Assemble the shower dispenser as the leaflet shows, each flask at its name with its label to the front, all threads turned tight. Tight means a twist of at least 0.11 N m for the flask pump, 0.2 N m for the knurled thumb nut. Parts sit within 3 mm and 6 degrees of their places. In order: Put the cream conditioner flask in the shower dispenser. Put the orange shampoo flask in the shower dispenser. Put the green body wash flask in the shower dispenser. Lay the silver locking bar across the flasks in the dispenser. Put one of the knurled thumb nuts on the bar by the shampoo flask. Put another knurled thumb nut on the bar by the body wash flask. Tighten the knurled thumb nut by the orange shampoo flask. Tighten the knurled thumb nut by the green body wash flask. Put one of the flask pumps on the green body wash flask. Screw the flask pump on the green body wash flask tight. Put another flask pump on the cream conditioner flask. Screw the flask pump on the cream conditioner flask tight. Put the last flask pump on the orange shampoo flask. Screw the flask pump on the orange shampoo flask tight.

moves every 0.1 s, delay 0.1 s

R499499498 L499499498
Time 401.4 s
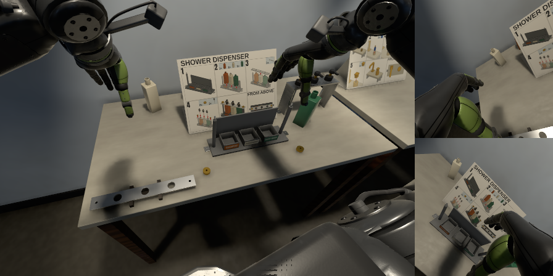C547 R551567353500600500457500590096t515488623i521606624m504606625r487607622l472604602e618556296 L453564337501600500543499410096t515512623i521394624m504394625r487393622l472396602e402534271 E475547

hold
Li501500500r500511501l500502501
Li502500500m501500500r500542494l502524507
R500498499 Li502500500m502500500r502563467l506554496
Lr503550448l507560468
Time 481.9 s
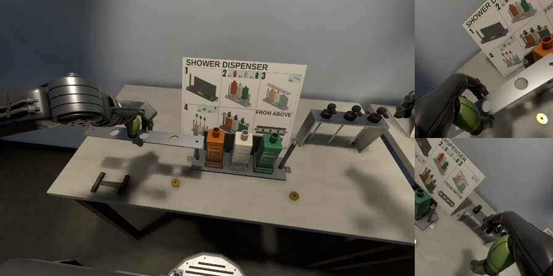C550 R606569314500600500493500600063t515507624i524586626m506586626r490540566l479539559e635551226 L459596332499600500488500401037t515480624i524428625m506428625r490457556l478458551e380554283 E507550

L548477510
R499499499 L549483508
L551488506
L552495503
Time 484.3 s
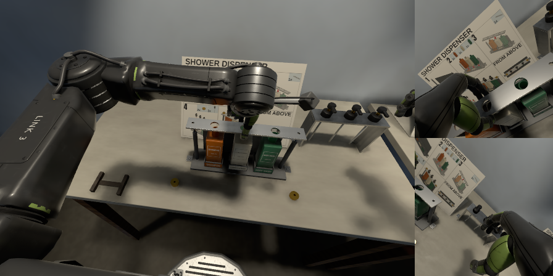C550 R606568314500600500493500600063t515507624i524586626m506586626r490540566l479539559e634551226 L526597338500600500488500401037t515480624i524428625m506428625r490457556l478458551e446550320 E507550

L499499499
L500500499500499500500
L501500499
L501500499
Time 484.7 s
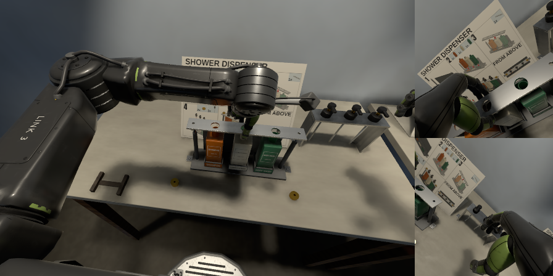C550 R606568314500600500493500600063t515507624i524586626m506586626r490540566l479539559e634551226 L527597338500600500489500401037t515480624i524428625m506428625r490457556l478458551e446550320 E507550

L500501499
L499503499
L498503499
L498503499
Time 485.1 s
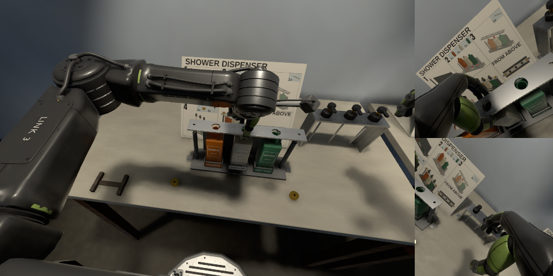C550 R606568314500600500493500600063t515507624i524586626m506586626r490540566l479539559e634551226 L527599338500600500489500401037t515480624i524428625m506428625r490457556l478458551e447551320 E507550

L499503499
L499503499
L499502499
L499502499
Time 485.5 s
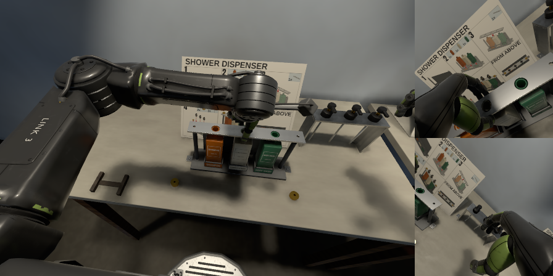C550 R606568314500600500493500600063t515507624i524586626m506586626r490540566l479539559e634551226 L527601338500600500489500401037t515480624i524428625m506428625r490457556l478458551e447552321 E507550

L499503499
L499503499
L499503499
L498503499
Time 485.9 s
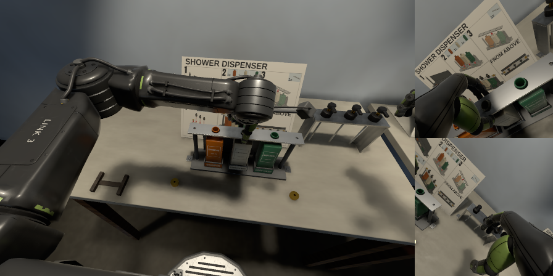C550 R606568314500600500493500600063t515507624i524586626m506586626r490540566l479539559e634551226 L527603338500600500489500401037t515480624i524428625m506428625r490457556l478458551e447554321 E507550

L498503499
L499502499
L499501499
L499501499
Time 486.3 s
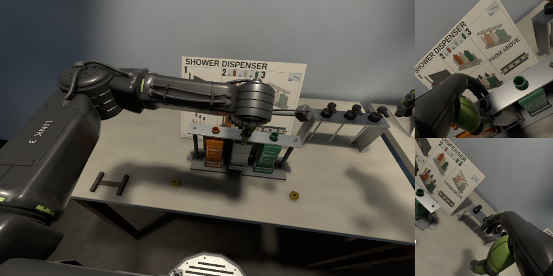C550 R606568314500600500493500600063t515507624i524586626m506586626r490540566l479539559e634551226 L527604337500600500489500401037t515480624i524428625m506428625r490457556l478458551e447555321 E507550

hold
L499500499499500500500
hold
hold
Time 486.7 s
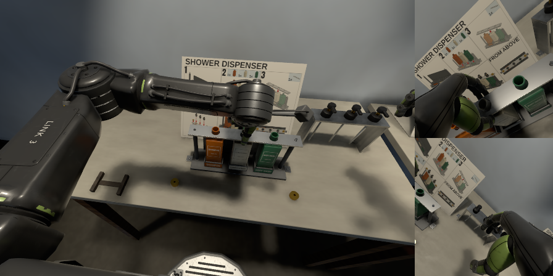C550 R606568314500600500493500600063t515507624i524586626m506586626r490540566l479539559e634551226 L527605338500600499489499401036t515480624i524428625m506428625r490457556l478458551e447555321 E507550

L498501499t501490498i499505499m500505499
Lt500501500i500501500m500501500
L499500499t500502500i500498500m500498500
Lt500503500i500495500m500495500
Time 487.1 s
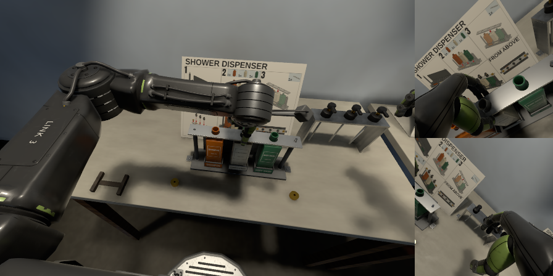C550 R606568314500600500493500600063t515507624i524586626m506586626r490540566l479539559e634551226 L527605338500600499489499401039t515482624i524428625m506428625r490457556l478458551e447555321 E507550

Lt500507500i500490500m500490501r500501502l500501501
Li500489500m500489501r500503503l501503503
Li500494500m500489501r500502506l500501504
Lt500501500i500499500m500495500r500501504l500501503
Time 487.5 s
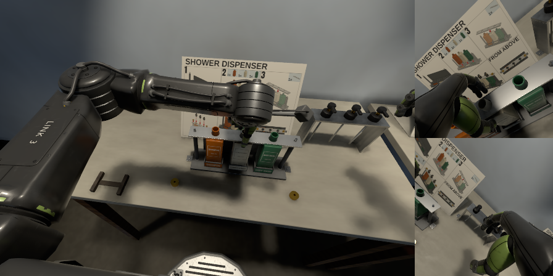C550 R606568314500600500493500600063t515507624i524586626m506586626r490540566l479539559e634551226 L527605338500600499489499401056t515488624i524417625m506418625r490460559l478460553e447555321 E507550

Lm500501500r500500503l500499504
Lm500503500r500500502l501501504
Lr500500502l501501504
Lr500500502
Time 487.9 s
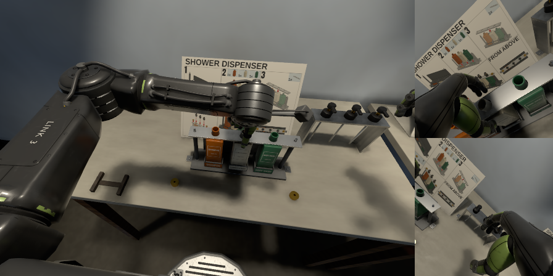C550 R606568314500600500493500600063t515507624i524586626m506586626r490540566l479539559e634551226 L527605338500600499489499401056t515489624i524417625m506417625r490460563l479460558e447555321 E507550

Lr500500502
L498493499t500495500i500505500m500505500r500500502
L498481499
L497473498500502500500t500495500i500505500m500505500
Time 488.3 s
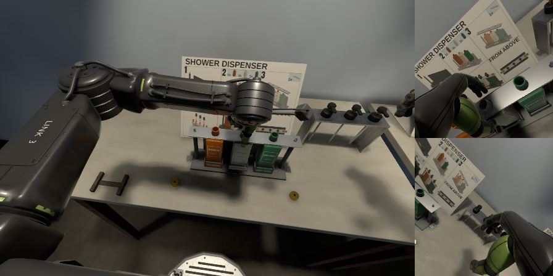C550 R606568314500600500493500600063t515507624i524586626m506586626r490540566l479539559e634551226 L527603338500600499489499401051t515486624i524420625m506420625r490460566l479461560e447555321 E507550

L493472497500507500500t500496500i500505500m500505500
L481477493500515500500t500498500i500502500m500501500
L465482488500525500500t501490499i499505499m500505499r500499498l500500498e448491494
L450489483500533500500t500497500i500502500m500502500r500499500l500500499
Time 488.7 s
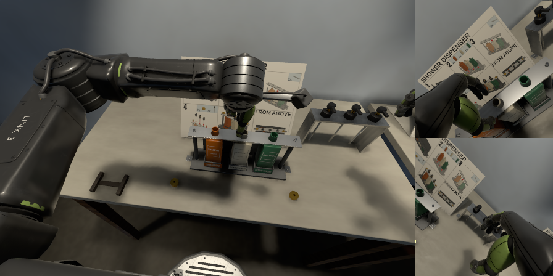C550 R606568314499600500493500600063t515507624i524586626m506586626r490540566l479539559e634550226 L521592336499600499472499404042t515482624i524425625m506424625r490460566l479461560e440550320 E507550

L441496479500538500500t501491499i499506500m500506499r500500498l500500498
L439502478499541500500t500504501i500499501m500499501r500500501l500500501
L441509477499541500500i500498500
L446518478499540499500e438515453
